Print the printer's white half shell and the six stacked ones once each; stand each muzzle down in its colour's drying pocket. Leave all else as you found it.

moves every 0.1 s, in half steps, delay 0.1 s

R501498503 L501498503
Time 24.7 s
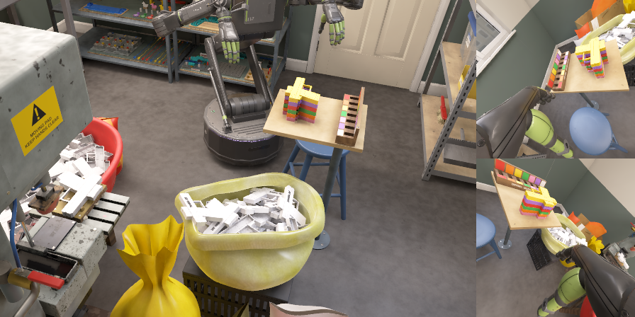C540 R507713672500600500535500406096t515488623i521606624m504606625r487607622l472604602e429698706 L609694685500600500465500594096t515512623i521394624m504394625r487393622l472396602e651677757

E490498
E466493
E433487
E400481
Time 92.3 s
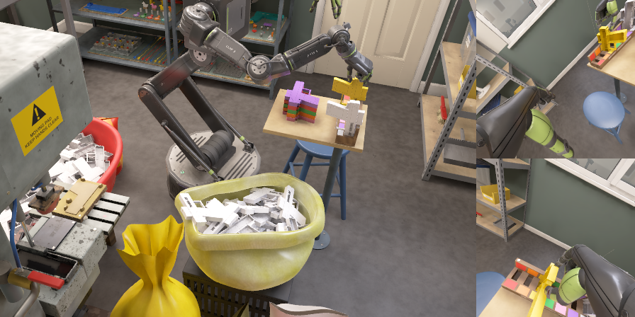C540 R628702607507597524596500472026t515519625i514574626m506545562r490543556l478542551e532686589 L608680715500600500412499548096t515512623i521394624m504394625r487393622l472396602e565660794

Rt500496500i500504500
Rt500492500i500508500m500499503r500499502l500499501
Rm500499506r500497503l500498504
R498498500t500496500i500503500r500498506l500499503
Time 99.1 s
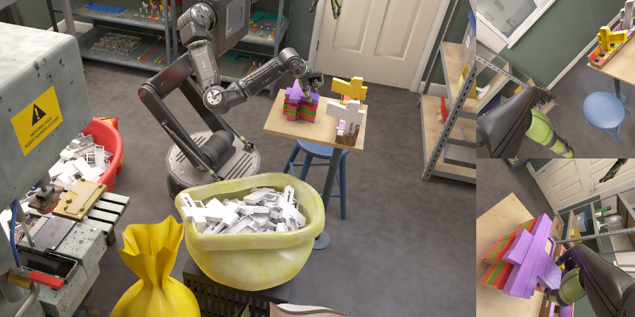C540 R587718602541588477548500587028t515517625i516575626m507543567r490540560l479539554e495709572 L607680715500600500412499548096t515512623i521394624m504394625r487393622l472396602e565660794

R498486500
hold
Rm500501498r499501499l500501499
hold
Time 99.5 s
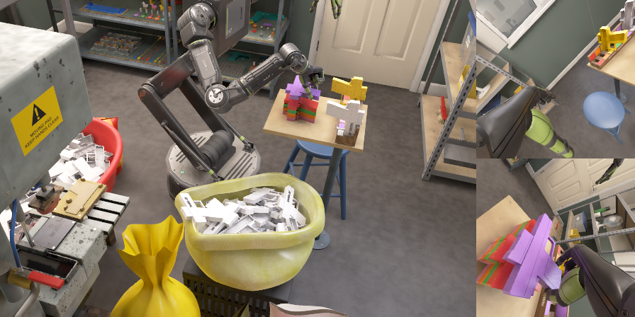C540 R587714602541589478548500587028t515517625i516575626m507543564r490541558l479540552e496707571 L608680715500600500412499548096t515512623i521394624m504394625r487393622l472396602e565660794

R497498497
R490498483503504497500m500501499r500501499l500501499
R480496464508510494500
R464492436515518489500
R450488409520526486500
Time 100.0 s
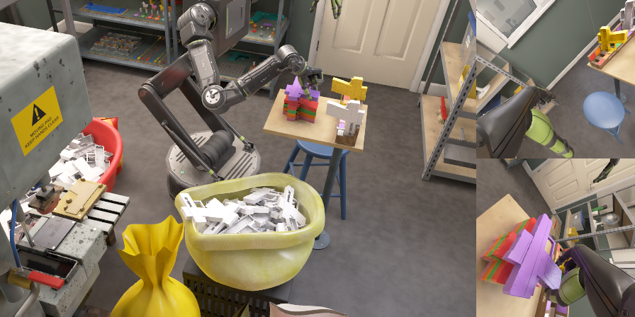C540 R585714598542588478551497586028t515517625i516575626m506545562r490542556l478542551e492708570 L608680715500600500412499548096t515512623i521394624m504394625r487393622l472396602e565660794

R439488396521532482500e394510488
R436488400521532482500e393510498
R429488402519534482500
R428488408515536481500
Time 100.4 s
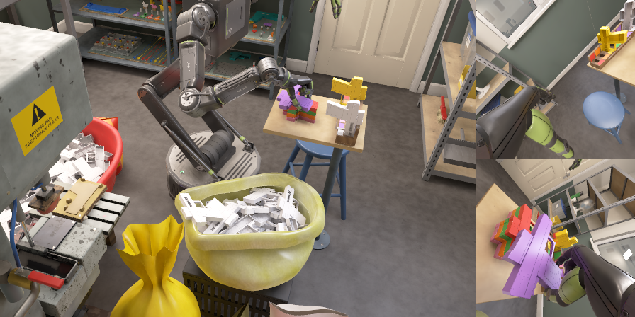C540 R574712577548586482567477570028t515517625i516575626m506545562r490542556l478542551e470710567 L607680715500600500412499548096t515512623i521394624m504394625r487393622l472396602e565660794

R421490411513540482500
R416492413509542482500t503522495r500501499e401510535
R413492419506542483500e415522551
R410494422504544484500e429530561
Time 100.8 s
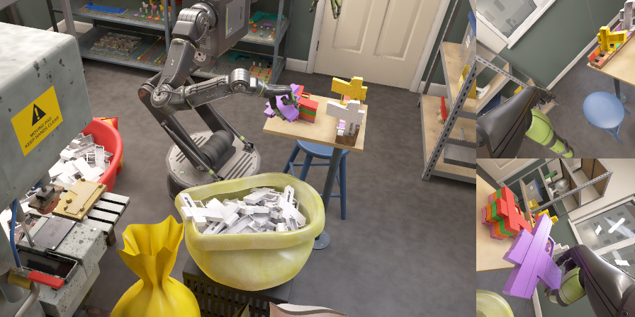C540 R557710557554581476580460545028t515517624i516575626m506545562r490542556l478542551e447710571 L607680715500600500412499548096t515512623i521394624m504394625r487393622l472396602e565660794

R410496429499548487500e442534568
R405500433497552489500e453540575
R400498436496556491500e466542580
R399500440494558492500e482546582
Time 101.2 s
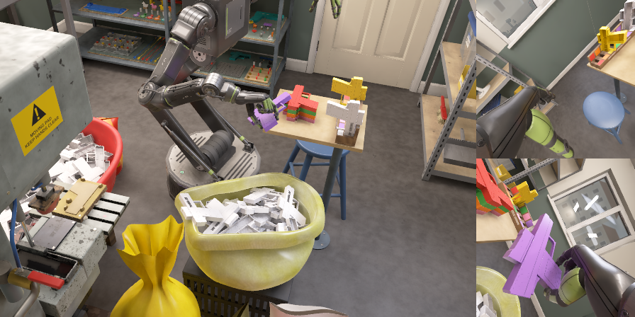C540 R536709540551575457586451515028t515517624i516575626m506545562r490543556l478542551e433717586 L607680715500600500412499548096t515512623i521394624m504394625r487393622l472396602e565660794

R398502444493560494500e498548582
R397506448493560496500e516550578
R398506452492560498500
R396508454494564501500
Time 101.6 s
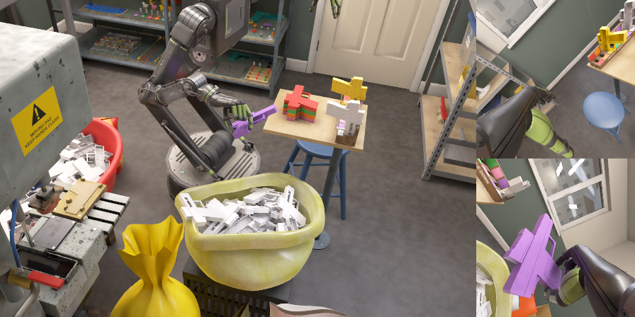C540 R513709527531570436582446481028t515517624i516575626m506545562r490543556l478542551e431726603 L607680715500600500412500548096t515512623i521394624m504394625r487393622l472396602e565660794

R395508458495564503500
R393510459497564503500
R392510463500564502500
R391512465503562503500
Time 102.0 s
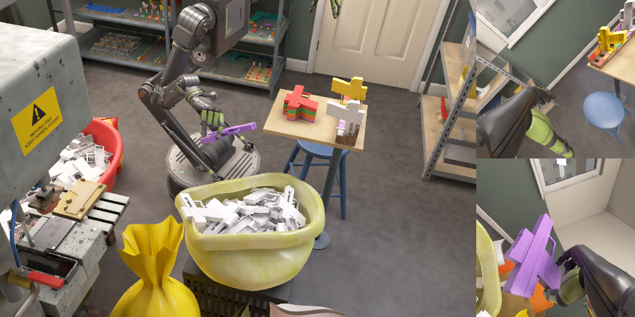C540 R488710517497567426566446449028t515517624i516575626m506545562r490543556l478542551e440735614 L607680715500600500412500548096t515512623i521394624m504394625r487393622l472396602e565660794

R392512469506558501500
R389514473510558500500
R387514474515556499500
R386514478517554498500
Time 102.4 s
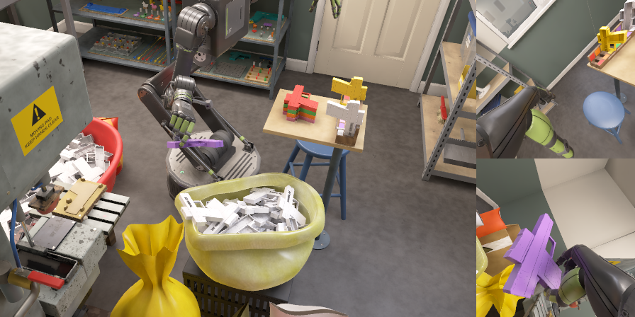C540 R463712511466570437539449423028t515517624i516575626m506545562r490543556l478542551e451738614 L607680715500600500412500548096t515512623i521394624m504394625r487393622l472396602e565660794

R383514482520552495500
R386514484522548493500
R387514489523546491500
R386514495526544488500
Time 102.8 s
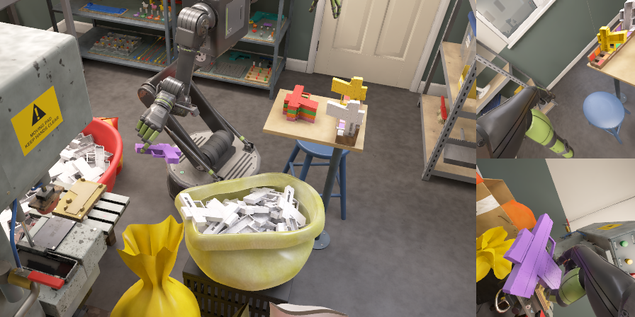C540 R436715508449578463505460408028t515517624i516575626m506545562r490543556l478542551e455736603 L607680715500600500412500548096t515512623i521394624m504394625r487393622l472396602e565660794

R381514499529542484500
R380514503529542482500
R381514508527540482500
R388514510525536481500
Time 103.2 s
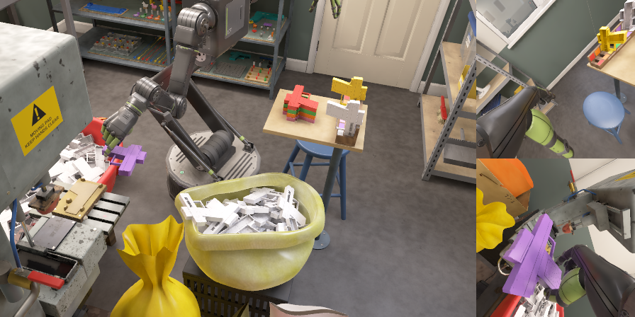C540 R410719508451587496472480406028t515517624i516575626m506545562r490543556l478542551e451728589 L607680715500600500412500548096t515512623i521394624m504394625r487393622l472396602e565660794

R406516495520528484500
R427522478515520489500
R453528456510512494500
R473532442
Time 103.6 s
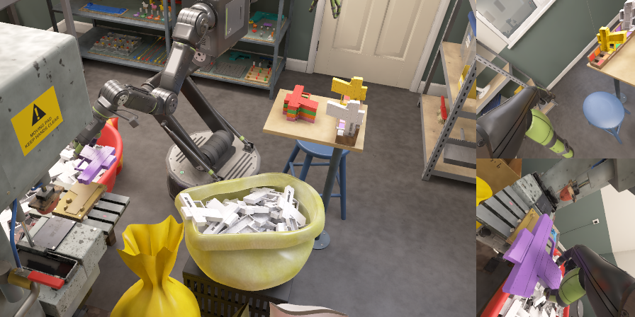C540 R389723508463591519451499413028t516517624i516575626m506545562r490543556l478542551e444716578 L607680715500600500412500548096t515512623i521394624m504394625r487393622l472396602e565660794

R487526452
R496516468
R502506484
hold
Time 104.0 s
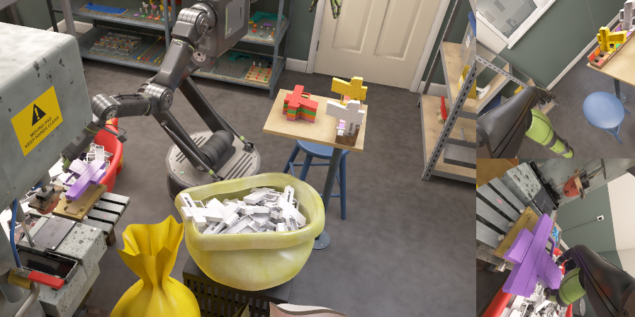C540 R384728498465591522449501414028t516517624i516575626m506545562r490543556l478542551e441709573 L607680715500600501412500548096t515512623i521394624m504394625r487393622l472396602e565660794

hold
hold
R502498500
hold
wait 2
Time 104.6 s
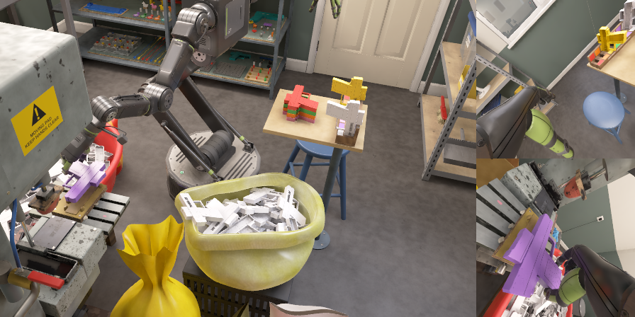C540 R384729498465591522449501414028t516517624i516575626m506545562r490543556l478542551e442709573 L607680715500600501412500548096t515512623i521394624m504394625r487393622l472396602e565660794

hold
hold
R504496501
R506496501
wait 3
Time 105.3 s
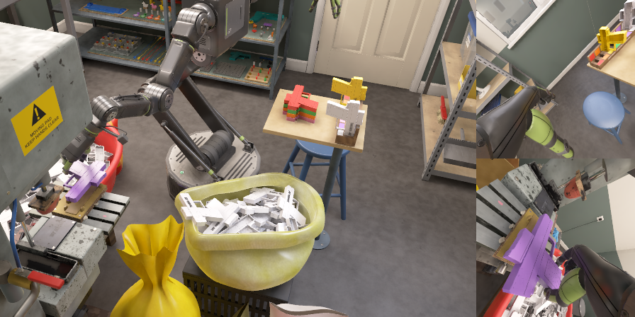C540 R385729498465591522449501414028t516517624i516575626m506545562r490543556l478542551e442709573 L607680715500600501412500548096t515512623i521394624m504394625r487393622l472396602e565660794

R499500487
R496506474500498500500
R493510463
R493516463501498502500
